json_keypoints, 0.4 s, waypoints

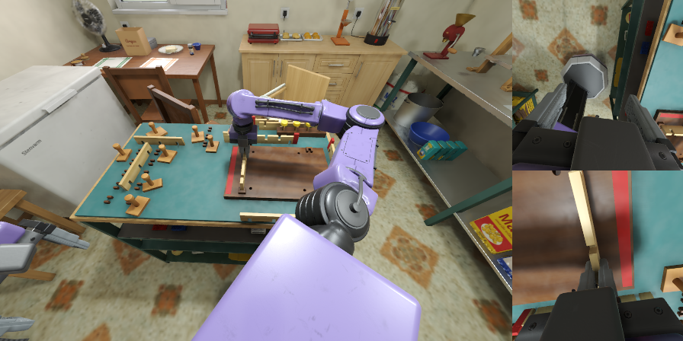R 418 -406 77, 0 0 -100, 81 58 0, 9. L 370 109 251, 0 0 -100, 48 -88 0, 94. Base. Head -52 52. Camera 96 -60 563, 38 -49 -78, -79 -61 0
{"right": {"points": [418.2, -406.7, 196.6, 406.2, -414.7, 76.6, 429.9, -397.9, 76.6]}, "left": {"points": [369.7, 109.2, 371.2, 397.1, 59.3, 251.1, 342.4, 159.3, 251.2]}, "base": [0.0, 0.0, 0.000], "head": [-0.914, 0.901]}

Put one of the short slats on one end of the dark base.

{"right": {"points": [417.7, -405.4, 191.9, 409.9, -411.6, 71.9, 426.5, -399.8, 71.9]}, "left": {"points": [370.1, 109.9, 371.0, 397.5, 60.0, 251.0, 342.8, 160.0, 251.0]}}
